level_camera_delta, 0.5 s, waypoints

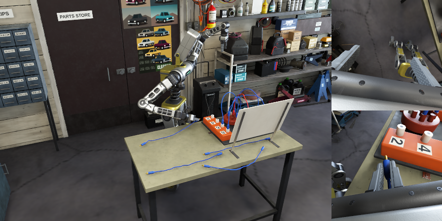R 216 1073 1935, 74 48 47, 64 -30 -71, 14. L 512 631 2464, 0 100 0, -42 0 -91, 110. Base. Camera 1151, -2 45 89, 100 4 0

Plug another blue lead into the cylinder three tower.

R541438497450463471486 L500500500
